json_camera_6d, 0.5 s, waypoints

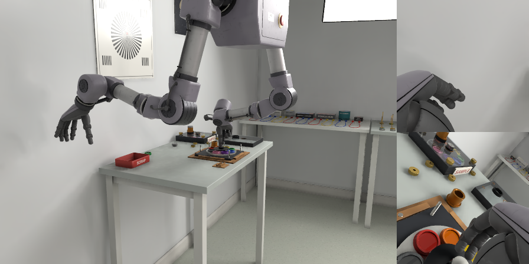R 116 61 1670, 0 98 19, 15 -19 97, 35, tips 15 22 124, 23 72 125, 5 71 125, -11 40 66, -27 37 59. L -428 27 1178, 1 98 19, 84 10 -53, 96, tips 15 12 123, 26 -105 124, 5 -106 125, -16 -106 122, -40 -102 103. Base. Camera 434, 0 -98 -19
{"right": {"position": [0.116, 0.061, 1.670], "rotation": [-0.988, -0.029, 0.149, 0.152, -0.186, 0.971], "gripper": 0.035, "thumb": [0.015, 0.022, 0.124], "index": [0.023, 0.072, 0.125], "middle": [0.005, 0.071, 0.125], "ring": [-0.011, 0.040, 0.066], "little": [-0.027, 0.037, 0.059]}, "left": {"position": [-0.428, 0.027, 1.178], "rotation": [0.541, -0.161, 0.825, 0.841, 0.097, -0.533], "gripper": 0.096, "thumb": [0.015, 0.012, 0.123], "index": [0.026, -0.105, 0.124], "middle": [0.005, -0.106, 0.125], "ring": [-0.016, -0.106, 0.122], "little": [-0.040, -0.102, 0.103]}, "base": [0.000, 0.000, 0.000]}

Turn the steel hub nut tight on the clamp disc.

{"right": {"position": [0.115, 0.061, 1.670], "rotation": [-0.988, -0.035, 0.149, 0.153, -0.185, 0.971], "gripper": 0.027, "thumb": [0.015, 0.026, 0.124], "index": [0.023, 0.068, 0.125], "middle": [0.005, 0.066, 0.125], "ring": [-0.012, 0.040, 0.065], "little": [-0.027, 0.037, 0.059]}, "left": {"position": [-0.429, 0.026, 1.178], "rotation": [0.541, -0.159, 0.826, 0.841, 0.098, -0.532], "gripper": 0.096, "thumb": [0.015, 0.012, 0.123], "index": [0.026, -0.105, 0.124], "middle": [0.005, -0.106, 0.125], "ring": [-0.016, -0.106, 0.122], "little": [-0.040, -0.102, 0.103]}, "base": [0.000, 0.000, 0.000]}
